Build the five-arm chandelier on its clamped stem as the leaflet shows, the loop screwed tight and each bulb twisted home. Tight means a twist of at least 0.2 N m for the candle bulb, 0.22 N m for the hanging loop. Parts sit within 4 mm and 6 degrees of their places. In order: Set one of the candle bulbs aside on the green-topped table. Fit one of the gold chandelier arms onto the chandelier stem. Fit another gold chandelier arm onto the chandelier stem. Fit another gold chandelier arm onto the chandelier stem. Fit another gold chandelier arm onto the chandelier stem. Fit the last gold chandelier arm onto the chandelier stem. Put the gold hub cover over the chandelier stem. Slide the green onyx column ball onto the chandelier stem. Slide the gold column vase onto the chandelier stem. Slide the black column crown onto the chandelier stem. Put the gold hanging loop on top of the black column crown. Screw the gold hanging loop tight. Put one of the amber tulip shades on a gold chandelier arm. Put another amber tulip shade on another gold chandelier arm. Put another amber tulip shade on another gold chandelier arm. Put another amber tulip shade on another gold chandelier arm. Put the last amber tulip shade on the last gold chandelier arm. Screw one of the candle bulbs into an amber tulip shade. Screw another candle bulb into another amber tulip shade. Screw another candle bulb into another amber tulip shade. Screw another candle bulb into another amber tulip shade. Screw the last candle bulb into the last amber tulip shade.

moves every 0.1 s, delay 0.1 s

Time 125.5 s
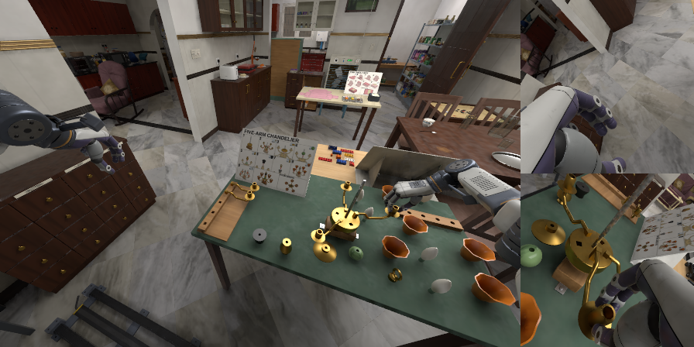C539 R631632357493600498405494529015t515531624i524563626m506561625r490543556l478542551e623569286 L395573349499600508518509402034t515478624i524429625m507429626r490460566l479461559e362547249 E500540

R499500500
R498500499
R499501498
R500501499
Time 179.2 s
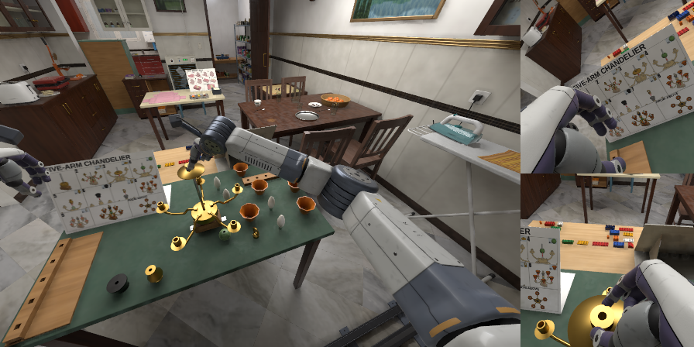C539 R441587367444582491485500599013t515527624i515566625m507545563r490542556l478541551e548568317 L363573327496600508551509414033t514477624i524429625m506429625r490460566l479461560e361561227 E500540

hold
R500503501
R499507501e501497501
R499508501e503495501
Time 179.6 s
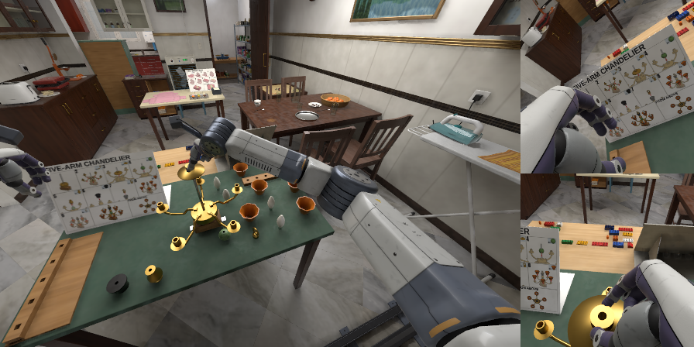C539 R441589367443582491485500599013t515527624i515566625m507545563r490542556l478541551e548568317 L363573326496600508551509414033t514477624i524429625m506429625r490460566l479461560e360561227 E500540

R501507501e504495501
R501506500e503495501
R500504500e504496500
R500502500e502498500
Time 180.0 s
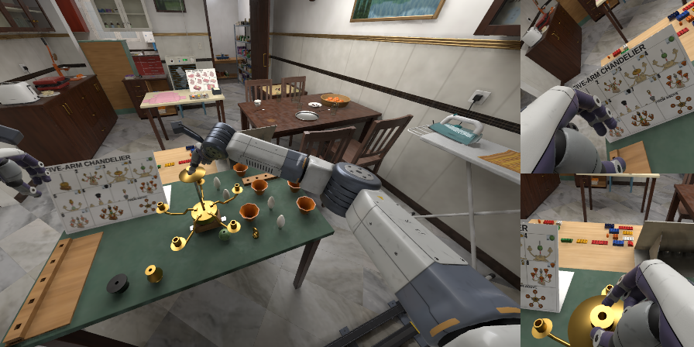C539 R441591367443582491485500599013t515527624i515566625m507545563r490542556l478541551e549566317 L363573326496600508551509414033t514477624i524429625m506429625r490460566l479461560e360561227 E500540

Re501499500
hold
hold
R500504500
R500510500
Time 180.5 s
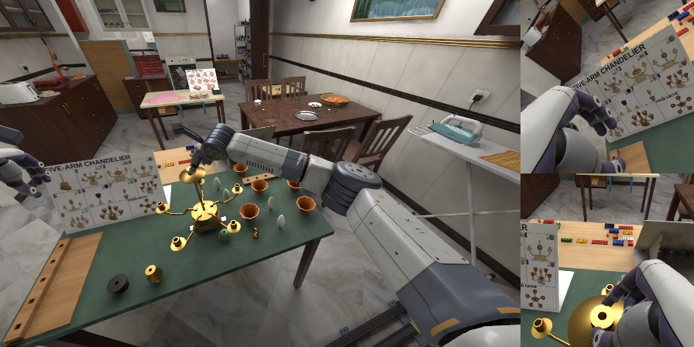C539 R441591368443582491485500599013t515527624i515566625m507545563r490542556l478541551e549566317 L363573326496600508551509414033t514477624i524429625m506429625r490460566l479461560e360561227 E500540

R500522499
R500531500
R500536500
R500536500e501518496
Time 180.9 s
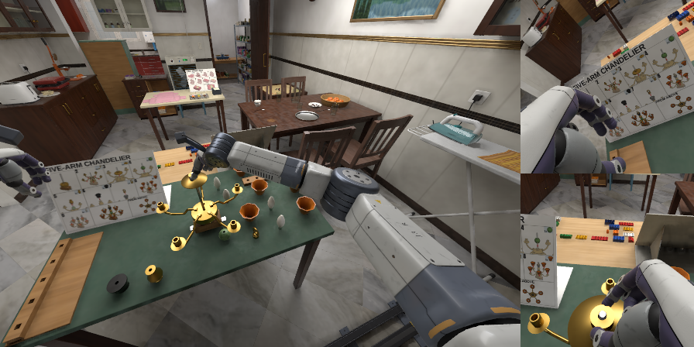C539 R441602368443582491485500599013t515527624i515566625m507545563r490542556l478541551e550573316 L363573326496600508551509414033t514477624i524429625m506429625r490460566l479461560e360561227 E500540

R500536500e500516496
R500536500e500511497
R500535500e498507498
R500536500e497509497
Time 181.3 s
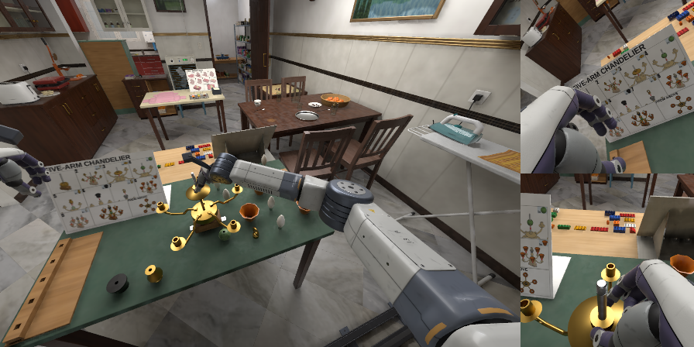C539 R441615367443582491485500599013t515527624i515566625m507545563r490542556l478541551e549577315 L363573326496600508551509414033t514477624i524429625m506429625r490460566l479461560e360561227 E500540

R500536500e497516494
R500535500t503513497r500501499e496518493
R500532500e496515494
R500526500e496513494
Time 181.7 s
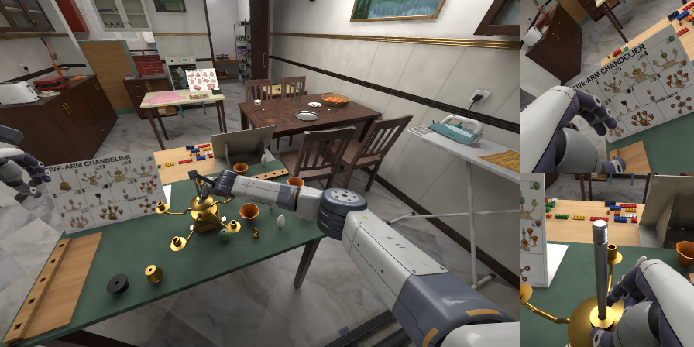C539 R441632367443582491485500599014t515527624i515566625m507545563r490543556l478541551e547584312 L363573326496600508551509414033t514477624i524429625m506429625r490460566l479461560e360561227 E500540

R500516500e497508496
R500508500t500510498i501491498e499503498
R500503500t500503499i500497499
Rt500499500i500501500
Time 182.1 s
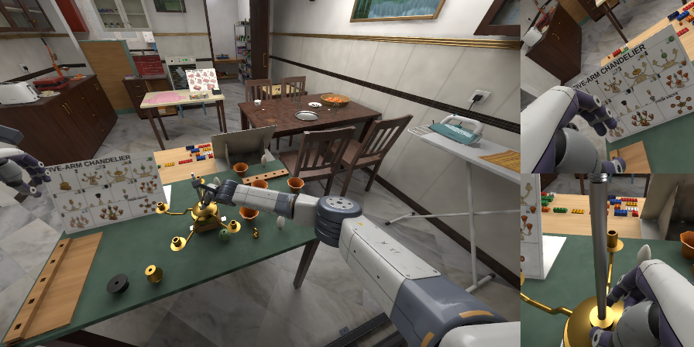C539 R441638368443582491485500599014t516527624i515566625m507545563r490543556l478541551e547586311 L363573327496600508551509414033t514477624i524429625m506429625r490460566l479461560e360561227 E500540

R500502500500500500500t500497500i500503500
Rt500495500i500505500
R500500500t500492500i500508500m500499505r500498504l500499502
Rt500495500i500508500m500499506r500499504l500498505
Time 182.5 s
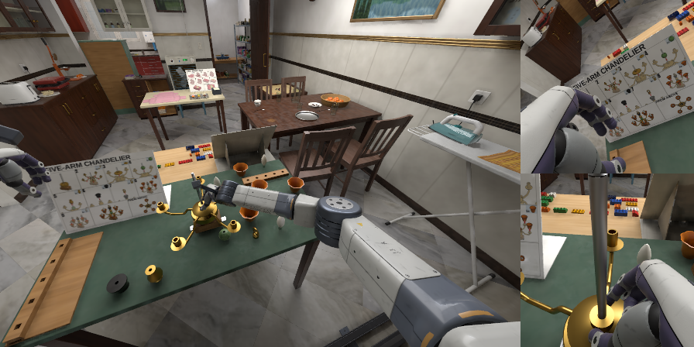C539 R441638367443582491485500599020t516522624i515571625m507545563r490543556l478541551e547586311 L363573326496600508551509414033t514477624i524429625m506429625r490460566l479461560e360561227 E500540

Rt499497500i500504500m500500506r500498507l500499504
Ri500500501m500500506
Ri500499500m500500505r500500503l501500502
Rm500499504r500500502
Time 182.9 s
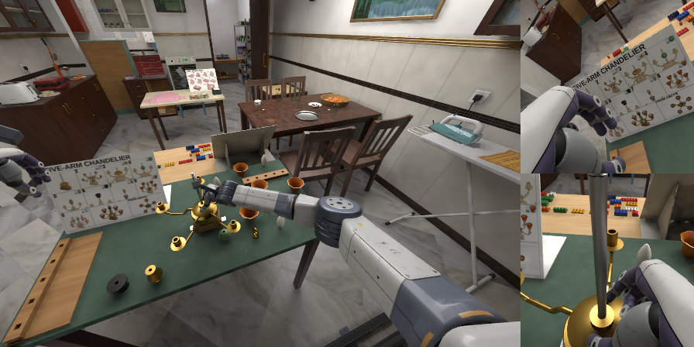C539 R441638367443582491485500599027t515518624i515576626m507544571r490540563l478540556e547586311 L363573326496600508551509414033t514477624i524429625m506429625r490460566l479461560e360561227 E500540

Rr500500502l500500502
Rr500500502l500500502
R500499500 L502501500t501506500i500494500m500494500
R503496501r500500501 L511506500t501513500i500487500m500487500
R508490501 L523512500500499499500e500503501
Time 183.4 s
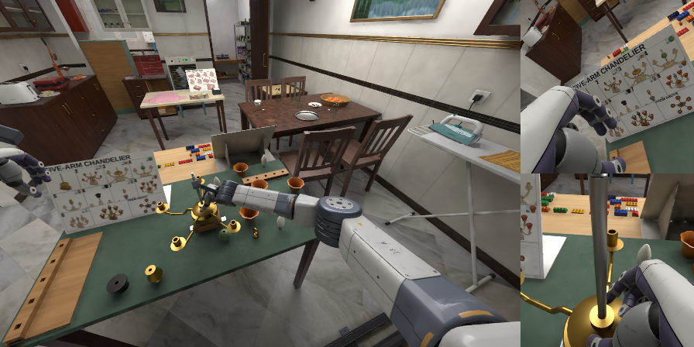C539 R441638367443582491485500599026t515518624i515575625m507543574r490541566l478540559e547586311 L364574326496600508551509414040t515480624i524425625m506425625r490460566l479461560e360561227 E500540

R520481501500501499500l500499501 L538520500501498498500t500508500
R533474500500501498500 L550526501501497498500
R546474497500502496500e545483506 L556529500501498498500
R555476495501503494500l501500500e551481503 L558530500501498497500
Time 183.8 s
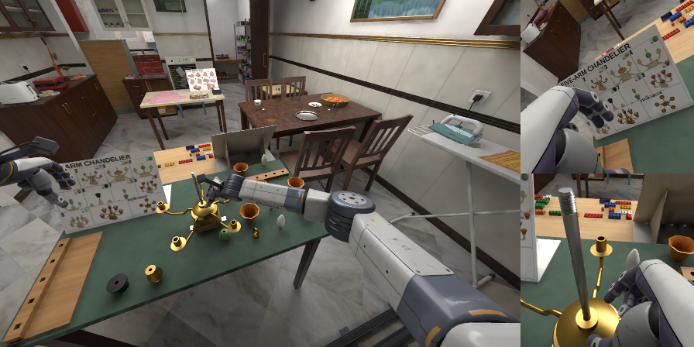C539 R449631368444583492486500599026t515518624i515576625m507543574r490540566l478539560e556583313 L378581327497600509553509416059t515490625i524416625m506416625r490460566l479461560e361560228 E500540

R558478493501503494500e553481499 L556530500501497496500
R558479493500503493500e550481496 L555531501501497497500
R558479493500503493500e548480493 L553532501502497496500
R558479493500503493500e546480490 L552533502502496495500
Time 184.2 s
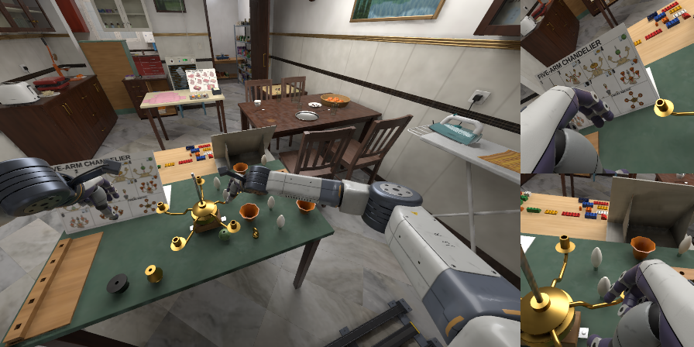C539 R473621366451587496491499600026t515518624i515576625m507543574r490540566l479539560e577576313 L401594327501599511557509418060t515491625i524416625m506416625r490460566l479461560e360553238 E500540

R558479493500503493500e545480487 L551534503503494494500e512482555
R558479493500503493500e544479484 L550537504504493493500e519493561
R558479494500503493500e542479481 L548540505505492492500e524504562
R558478494500503493500e540480478 L546541507506491491500e529508562
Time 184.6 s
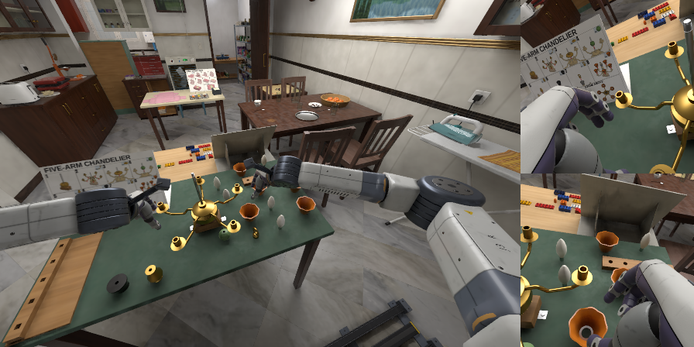C539 R501611362461592500497499600026t515518624i515576625m507543574r490540566l479539559e601565306 L426611329508598517565508424060t515491625i524416625m506416625r490460566l479461560e368546267 E500540

R557478493500503493500e539481475 L543543507507489491500e533519559
R558479493500503493500e537482473 L543544507507489491500e534535551
R558479493500504493500e535483471 L543544507507489490500e536545543
R558479494501504493500e533485469 L541545509508489489500e535554531
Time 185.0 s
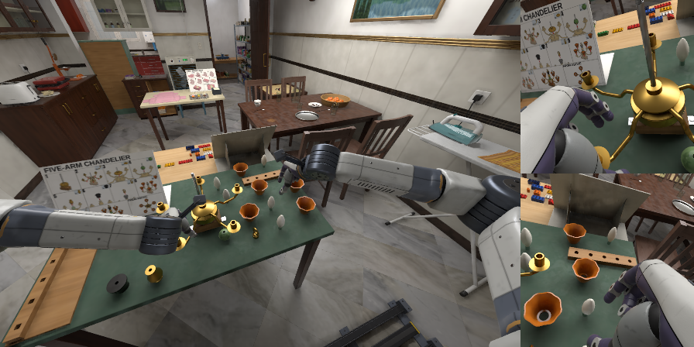C539 R526602360470595503502498600026t515518624i515576625m507543574r490540566l479539559e617558294 L445629332517594528576505435060t515491625i524416625m506416625r490460566l479461560e382559290 E500540

R557479494501503493500e530486467 L533547513510487489500e529563515
R557479493500503493500 L523550516511486489500e525571499
R556478493500503494500 L512542516511487491500e516561488
R557478493500504494500 L504532513509490493500e510546485
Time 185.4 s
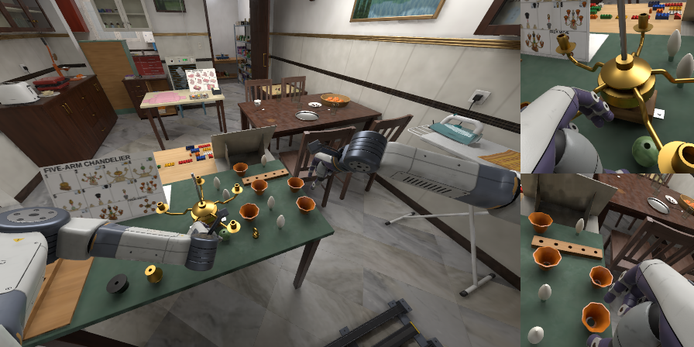C539 R550594357480598505506496600026t515518624i515576625m507543574r490540566l479539559e628553280 L458649338524586545587501451060t515491625i524416625m506416625r490460566l479461560e393586292 E500540

R558478493501504493500 L500516508e504524489
R557479493501503493500
R557479493501503493500 L499500501501500500500
R558479494500504493500
